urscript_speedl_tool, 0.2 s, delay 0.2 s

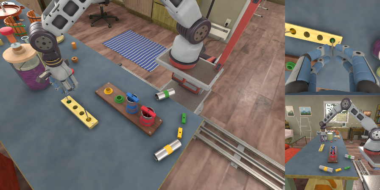R -305 534 462, 0 100 0, -91 0 42, 14, tips 18 -15 146, 18 15 147, -18 15 147, -18 -15 147. Camera 623, 5 77 64, 100 -6 0

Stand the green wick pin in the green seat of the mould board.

speedl(in_tool([0.000, 0.000, 0.000, 0.00, 0.00, 0.00]), a=5)
rq_move(247)
set_thumb([0.000, 0.007, 0.000])
set_index([0.000, -0.008, 0.000])
set_middle([0.000, -0.010, 0.000])
set_ring([0.000, 0.007, 0.000])
